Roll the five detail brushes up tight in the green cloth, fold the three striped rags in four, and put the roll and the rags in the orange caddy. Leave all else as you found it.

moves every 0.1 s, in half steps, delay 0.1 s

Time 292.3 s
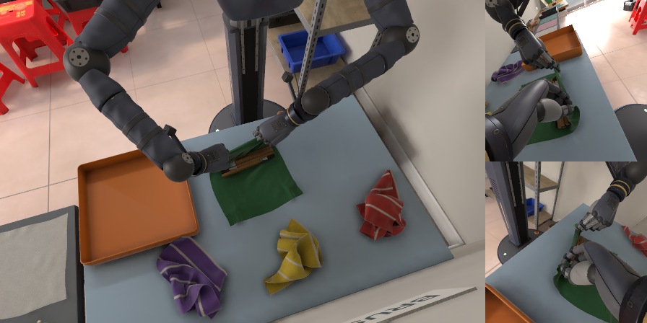C563 R470698350484595528587501549000t518553620i523567625m505542623r490543556l478542551e408619370 L510698372484595528586500551000t521453624i523439624m507451627r490457556l478458551e603644416

R512502476514500509500t498495502i500502500m501502501r500501500e549506472 L517502479514500509500
R511502480511500507500t498495502 L514502483511500507500
R510502484509500506500r500500501l500500501 L511502486509500506500
R506502491l500499501 L507500489507500504500
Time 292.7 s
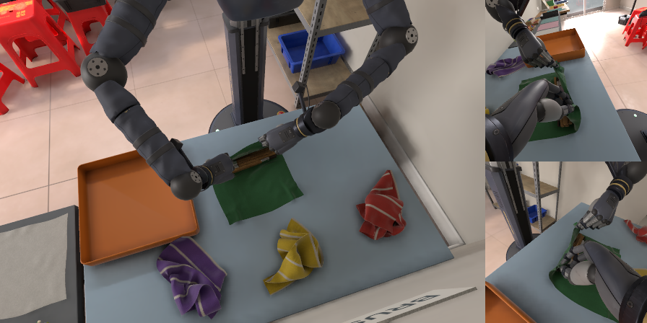C563 R472698345478590537587501549000t518550621i523568625m506542623r490543556l478542551e418621365 L514698368478590537586500551000t521453624i523439624m507452627r490457556l478458551e602645415

R503500495503500503500r500499501 L503500495
hold
Rl501500501
hold
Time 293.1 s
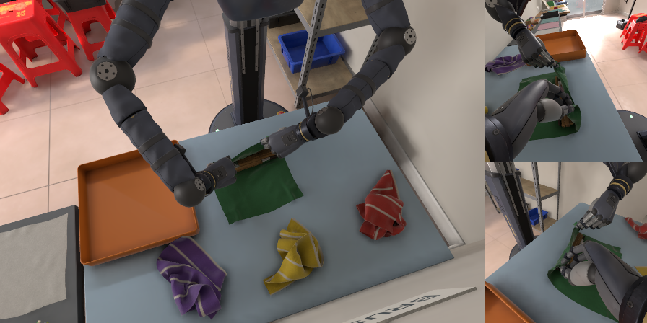C563 R473698343476588541587501549000t518550621i523568625m506542623r490542557l478541552e422622363 L515698366476588540586500551000t521453624i523439624m507452627r490457556l478458551e601645415

hold
R500502500 L502502499501500502500
R500504498 L503502497
R503504497 L504504493503502503500
R505506497 L507506489503502503500
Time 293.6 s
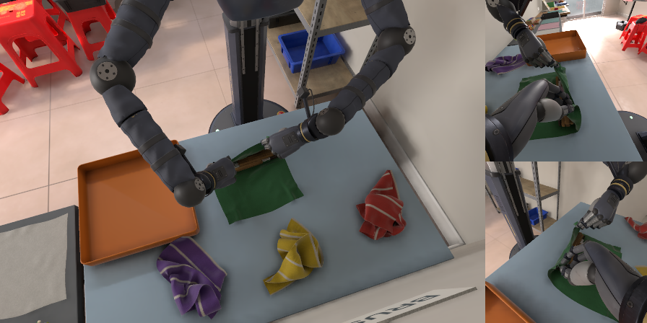C563 R473699343476588541587502549000t518550621i523568625m506542623r490542558l479541553e422622363 L515699366476588541586500551000t521453624i523439624m507452627r490457556l478458551e601645415

R505508495501502502500 L509508486505502505500
R504510493 L512510484505502505500
R504510493 L512510484507502506500
R506512493500502500500 L512512484507502506500
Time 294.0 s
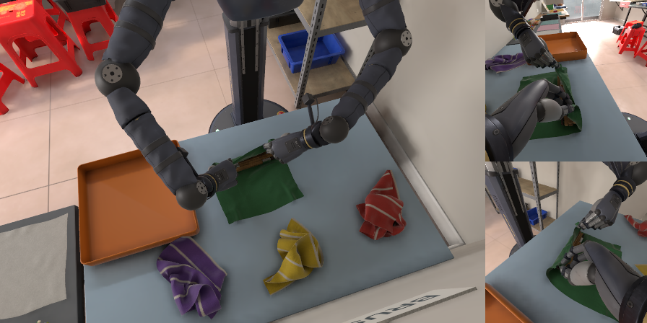C563 R474700342475588541588502548000t518550621i523568625m506542623r490542558l479541553e424623363 L517700363473586544587501549000t521453624i523439624m507452627r490457556l478458551e598646414

R506512493500502502500 L510514484507502506500
R506512493500502502500 L510514484507504506500
R506514491500502502500 L510514484507504506500
R506514491501504502500 L509516486507502506500
